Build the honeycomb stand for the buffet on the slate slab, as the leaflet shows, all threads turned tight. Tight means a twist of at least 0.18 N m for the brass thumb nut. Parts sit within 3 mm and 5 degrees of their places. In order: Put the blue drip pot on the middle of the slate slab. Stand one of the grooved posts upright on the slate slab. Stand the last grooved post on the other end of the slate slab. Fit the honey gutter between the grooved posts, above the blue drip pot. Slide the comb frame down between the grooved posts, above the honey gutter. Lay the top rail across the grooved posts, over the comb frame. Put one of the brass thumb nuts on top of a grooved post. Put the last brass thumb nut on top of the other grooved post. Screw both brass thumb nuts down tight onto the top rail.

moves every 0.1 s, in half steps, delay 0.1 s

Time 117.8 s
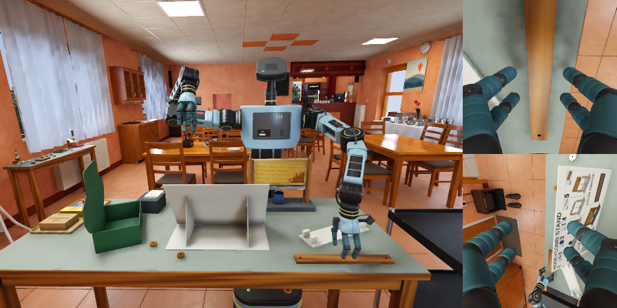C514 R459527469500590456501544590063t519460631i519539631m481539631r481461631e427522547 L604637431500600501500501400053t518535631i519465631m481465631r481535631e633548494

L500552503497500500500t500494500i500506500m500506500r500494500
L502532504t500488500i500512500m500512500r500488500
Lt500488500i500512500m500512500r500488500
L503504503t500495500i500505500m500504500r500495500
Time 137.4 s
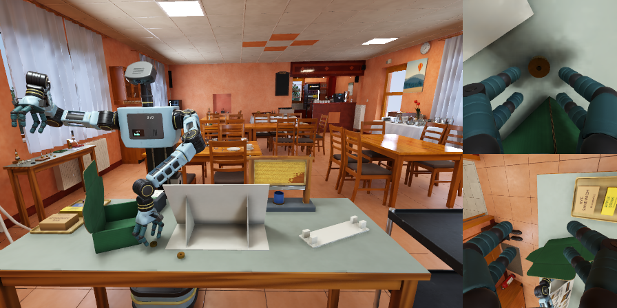C514 R287527484500590456501544590063t519460631i519539631m481539631r481461631e255521562 L416641455500600500449500414043t518530631i519470631m481470631r481530631e458550508

hold
hold
Lt500494500i500506500m500506500r500494500
L501502501t500488500i500512500m500512500r500488500
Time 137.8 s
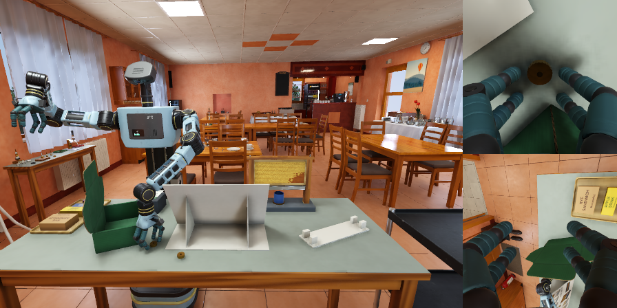C514 R287527484500590456501544590063t519460631i519539631m481539631r481461631e255521562 L416645455500600500449500414043t518530631i519470631m481471631r481530631e456552509

Lt500488500i500512500m500512500r500488500
Lt500494500i500505500m500506500r500495500
Lt500496498i500505498m500506498r500494498
Lt500494497i500510496m500508496r500491496
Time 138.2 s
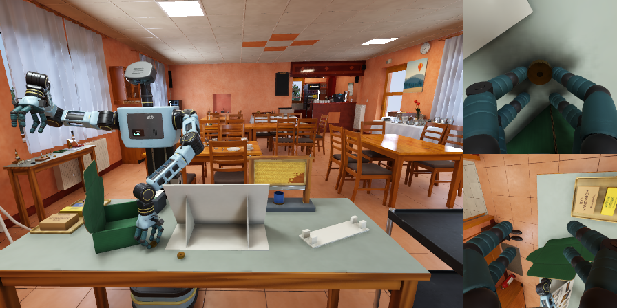C514 R287527484500590456501544590063t519460631i519539631m481539631r481461631e255521562 L416645455500600500449500414025t518520632i519479631m481480631r481519631e456552509

Lt500492497i500513496m500511496r500489496
Lm500508497
Lt500492498i500513496m500506498r500494498
Li500513496m500503499
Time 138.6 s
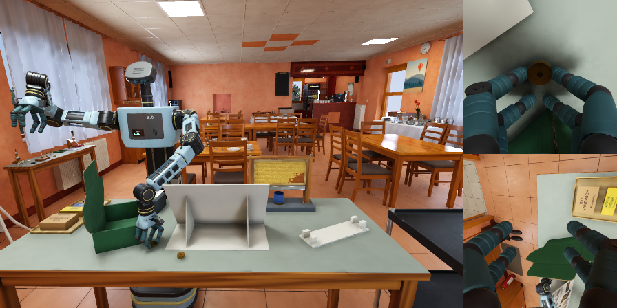C514 R287527484500590456501544590063t519460631i519539631m481539631r481461631e255521562 L416645455500600500449500414023t518519630i519480630m481489628r481510628e456552509

hold
hold
L503498503
L503488503
L501476501
